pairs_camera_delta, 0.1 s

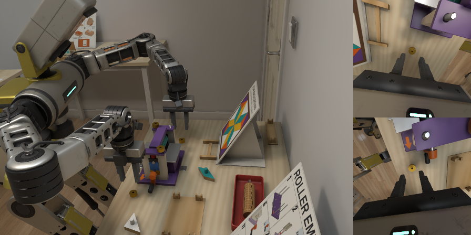R -141 180 892, 8 87 49, 98 2 -21, 36. L 15 32 1127, 8 87 49, -98 -2 21, 36. Base. Camera 1456, -8 -87 -49

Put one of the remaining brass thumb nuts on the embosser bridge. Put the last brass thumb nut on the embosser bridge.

R: position x=+1 y=+7 z=+4 rotation rx=+0.0 ry=+0.1 rz=+0.1 | L: position x=+1 y=+7 z=+4 rotation rx=+0.0 ry=+0.1 rz=+0.1
